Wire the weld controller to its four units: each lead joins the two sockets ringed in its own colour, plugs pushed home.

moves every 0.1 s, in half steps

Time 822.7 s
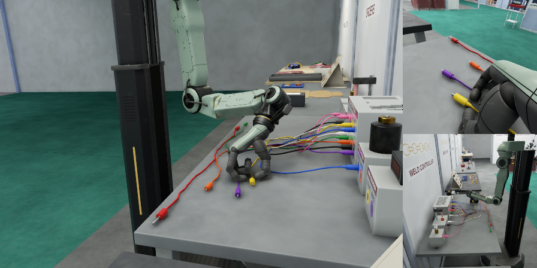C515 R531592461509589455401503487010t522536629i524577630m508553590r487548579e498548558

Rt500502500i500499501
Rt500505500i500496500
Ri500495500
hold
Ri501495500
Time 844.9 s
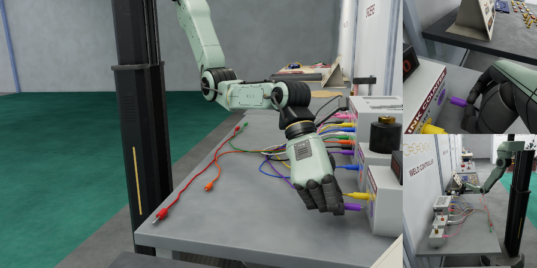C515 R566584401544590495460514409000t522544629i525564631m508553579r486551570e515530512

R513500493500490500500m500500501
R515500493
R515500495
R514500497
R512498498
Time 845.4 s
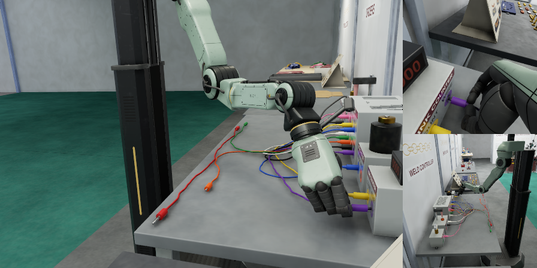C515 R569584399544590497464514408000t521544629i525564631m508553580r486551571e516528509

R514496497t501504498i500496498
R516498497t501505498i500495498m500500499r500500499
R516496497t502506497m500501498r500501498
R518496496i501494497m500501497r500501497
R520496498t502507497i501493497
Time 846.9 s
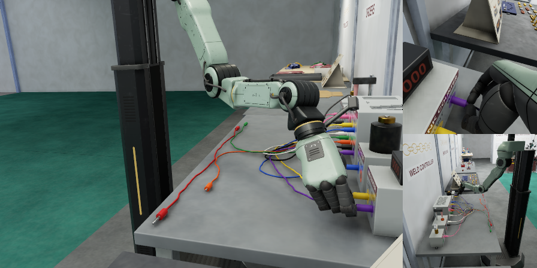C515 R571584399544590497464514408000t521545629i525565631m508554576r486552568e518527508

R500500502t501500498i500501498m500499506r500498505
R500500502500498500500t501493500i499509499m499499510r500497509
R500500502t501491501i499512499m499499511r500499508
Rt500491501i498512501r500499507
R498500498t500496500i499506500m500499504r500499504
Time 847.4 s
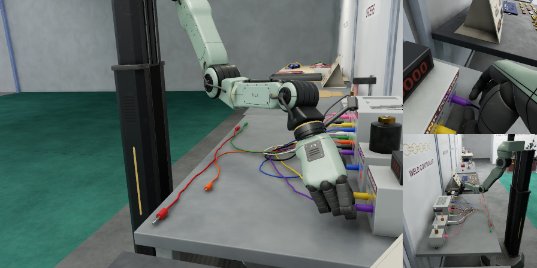C515 R572584399544590497465514407009t522536629i523577630m508552588r487549578e517528509

R496498499i500501501m500500502r500499503
R491488504500502500500i500499500
R482480512500504500500
R466476525498512500500
R453478540498522500500
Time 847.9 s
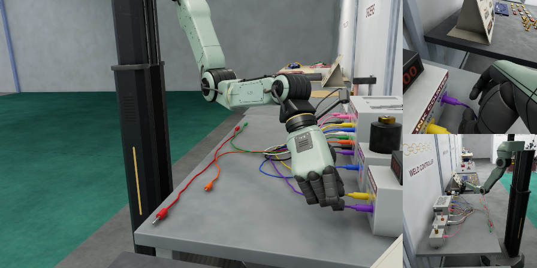C515 R565580403544590493459513410010t522536628i523577631m508552589r486548580e515531513

R449490551498530500500
R448502556498534500500
R449508560498536500500
R449508562498536502500
R446506564500536502500
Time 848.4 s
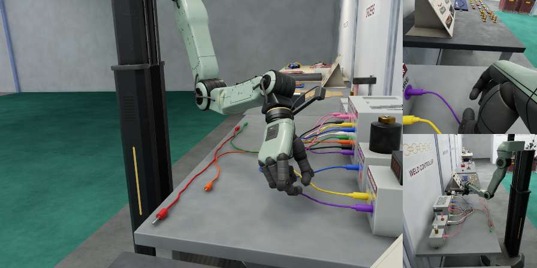C515 R552580416539590479434511426010t522536629i523577631m508552589r486548580e509541530

R442504565500538502500
R442504567498538502500
R442504567498536502500
R442504567498536502500
R444504567498538502500
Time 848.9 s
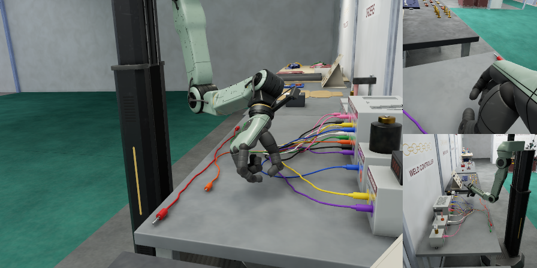C515 R534580436527589464411509456010t522536629i523577631m508552589r486548580e503546545

R444506565499538504500
R444508565499536504500
R446508564499536504500
R446506564499538504500
R448504566500538502500
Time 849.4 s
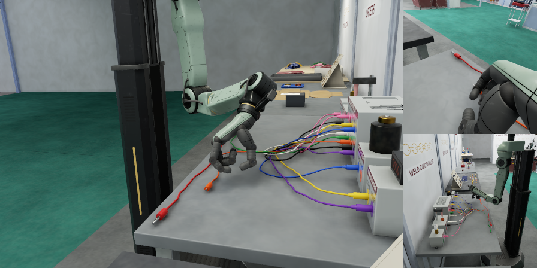C515 R518581453510589455401506489010t522536629i523577631m508552589r486548580e497548556

R450504565500536502500
R450504564501536504500
R454506554501532504500
R465512536501524504500
R477516517501516504500
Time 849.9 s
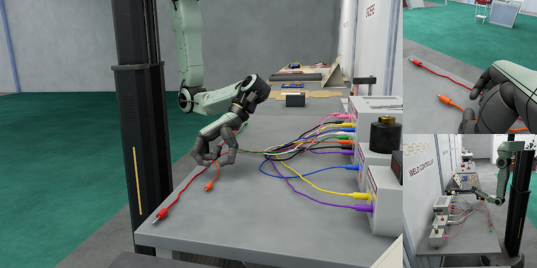C515 R506583467496589454401504517010t522536629i523577631m508552589r486548580e493548562

R489512504500508502500
hold
hold
hold
R495502487502498500500
R492506471502494500500
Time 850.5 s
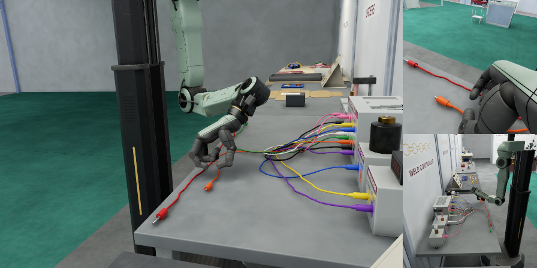C515 R505584466494589454402503518010t522536629i523577631m508552589r486548580e494548561

R491512457500492500500
R490516451500490500500
R493524465
R497530484
R499526496498498500500
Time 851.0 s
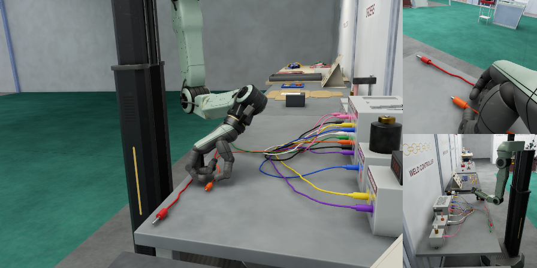C515 R503590456497589455401503512010t522536629i523577631m508552589r486548580e495548558

R500518500
R500510502
hold
R500504500
hold
Rt500501500i500499501
Rt500504500i500496501
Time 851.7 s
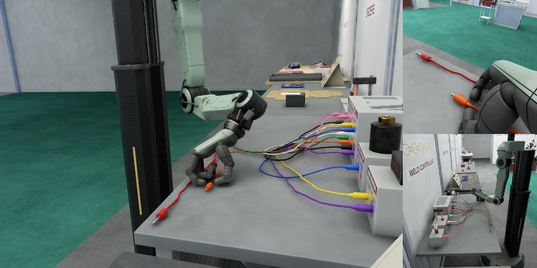C515 R503592456497589454401503512009t522536628i524577630m508552589r486548580e495548558

hold
Ri500495500
Rt500502500i501495500
hold
Rt500502500i501496500
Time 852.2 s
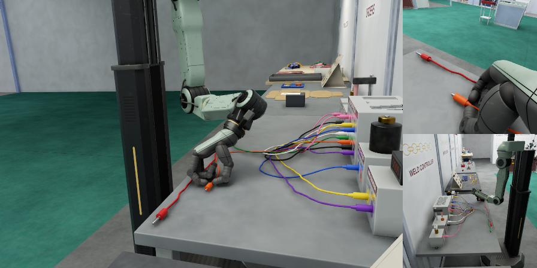C515 R503593456497589454401503511001t522541628i525570630m508552589r486548580e495548558

Rt500502501i500496501
Rt500503501i500496501
Rt500503501i500496501
Rt499504500i500496500
Rt499500499i500499499
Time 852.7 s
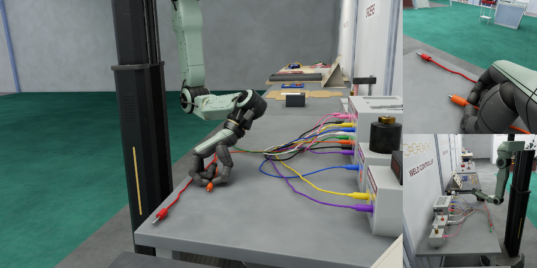C515 R503592456497589454401503511000t523544629i525565631m508552589r486548580e495548558

Rt500503498i501496498m500500499r500500499
Rt500504498m500500496r500500496
R500500502
R500492502m500500496r500500496
R504480499500498500500i500495498m500500496r500500497
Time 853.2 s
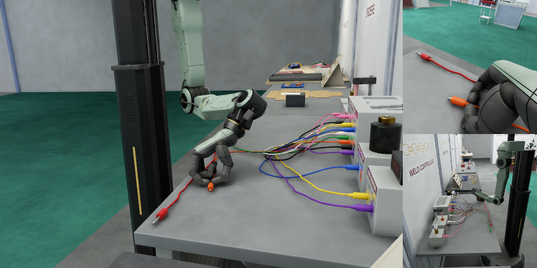C515 R503592456498589454401503512000t522544628i525565631m508552585r487548576e495548558

R512466498500494500500t500503499i500496498m500500496r500500497
R522460496500488500500i500497499m500500496r500501497
R539466492502478498500
R555474489502470498500
R563482487502466498500
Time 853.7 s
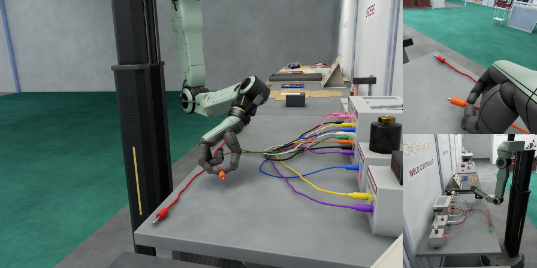C515 R512583455506589455400504495000t522544629i525564631m508552580r486549572e496548558

R567488486501464496500
R569488486501462496500i501496498
R571486487502462498500t501504498r500501499
R573486487502464498500t501505498i501495497m500501498r500501498
R575486486501464496500m500501497r500501497
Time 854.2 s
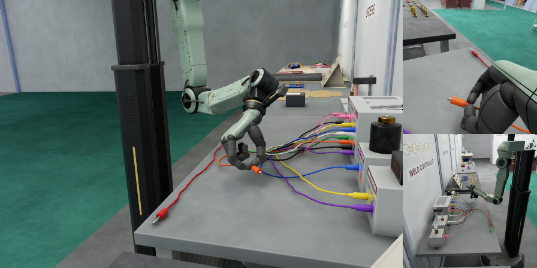C515 R532580451522590462408507462000t522544629i525564631m508553580r486550571e497548556

R576490484501462496500t500506498i501494497
R578494484502462498500t500507497m500501498r500501498
R578500484504464497500m500501498
R578504484504464497500i501493496r500501499
R574506485504462497500
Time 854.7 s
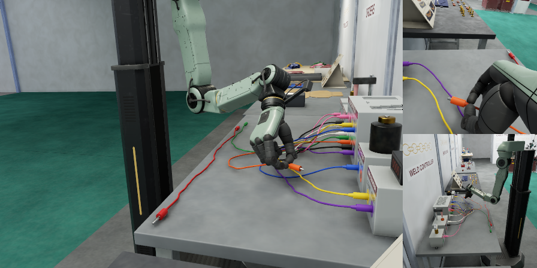C515 R554579447535590475427509433000t522545629i525564631m508554576r486552568e502547551

R569510488503462495500
R563512489501464496500
R561512489502466498500
R561514487504468499500
R558516486504474499500
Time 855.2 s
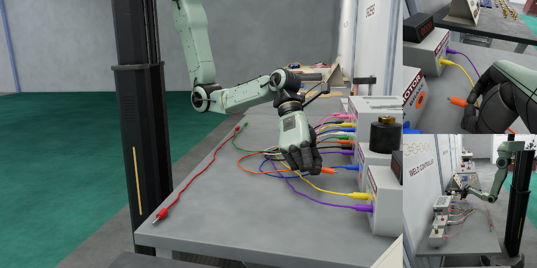C515 R573582444542590491453513412000t522545629i525564631m508554576r486552568e507545545

R550514485502484498500
R536510488500494498500
R517506494
Rt501506498i501494497
Rt501504498i501496497
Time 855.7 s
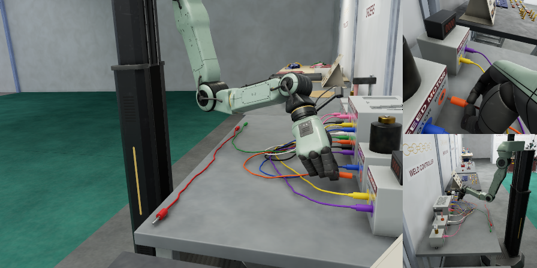C515 R581584442543590494460513409000t522545629i525564631m508554576r486552568e511544541

Ri501496498m500499502r500499501
Rt500503498m500499503r500499502
R500500500500498500500m500499503r500499503
R504498497500496500500
R505496495500494500500m500500501
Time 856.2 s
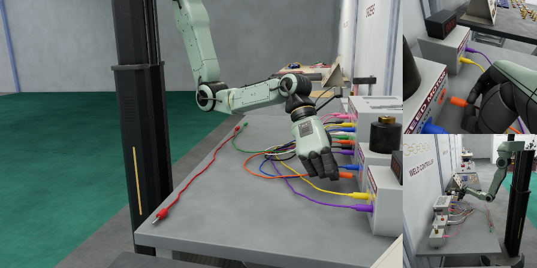C515 R581584442544590495461514409000t522544629i525564631m508553579r486551570e511544541

R505496495500492500500
R507498496500492498500
R511498496
R511500496
R514502497
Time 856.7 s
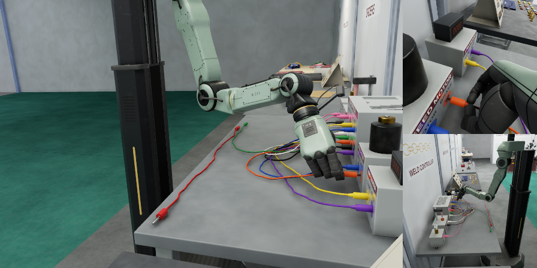C515 R583584441544590497466514407000t522544629i525564631m508553579r486551571e512543539

R514502497
R514500497500500500500t501505498i501495497
R516498497m500500499r500500499
R518496496t501506498i501494497m500500498r500501498
R520496498t501507497m500501497r500501497
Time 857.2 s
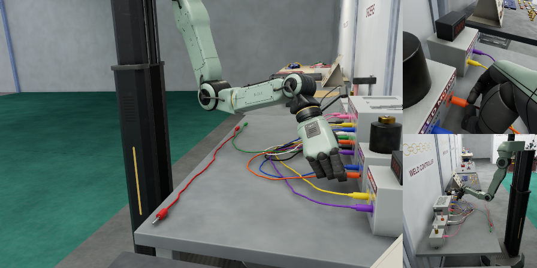C515 R585584440544590497465514407000t521545629i525564631m508553579r486551570e513542538

R522496497t502507497i501492496
R522496497
R518496500
R518494500
R512496500
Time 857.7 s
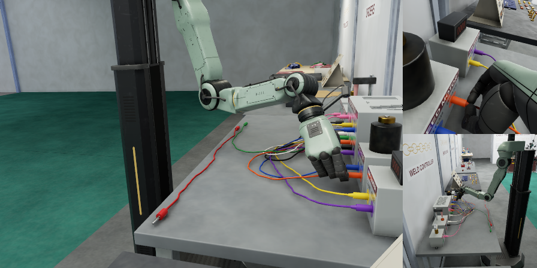C515 R586584440544590497465514407000t521546629i525565631m508554576r486552568e514542537

R508498498
hold
hold
R504498501t501505497i501493496
R500500502t501500499i500501498m500500502r500498505
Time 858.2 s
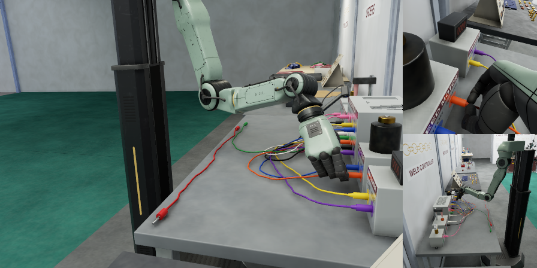C515 R586584440544590497466514407000t521545629i525565632m508554576r486552568e514542538

Rt501493500i499509499m500499507r500497508
Rt501491500i499512499m500499508r500498507
Rt500491501i498511500m500499506r500499507
R498500498i499505500r500500505
R496498499t500499500i500501500m500500503
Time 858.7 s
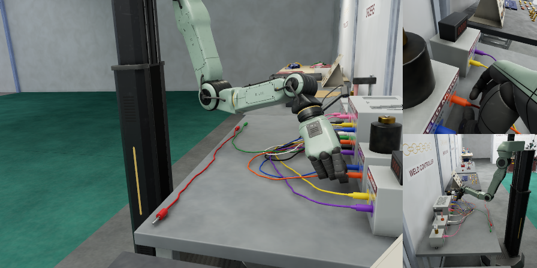C515 R586584440544590497466514407010t522536629i523577630m508553584r487549578e513542538

R490488502t500499500i500501500m500500505
R478480504500504500500m500500503
R456476505500512500500m500500502
R437478503498518500500m500500501
R422490500498526500500i500499500
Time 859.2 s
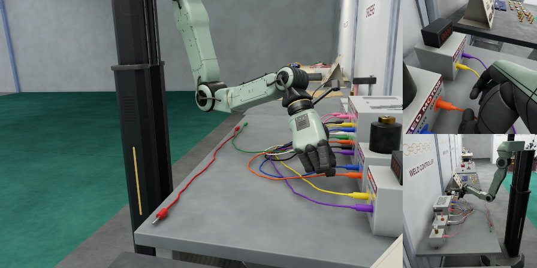C515 R577579441544590493459513410011t522535629i523578630m508553589r486549580e509544541

R412500498498534500500
R409506496498536500500
R409508494498536502500
R407506493496536503500
R403504496496536503500
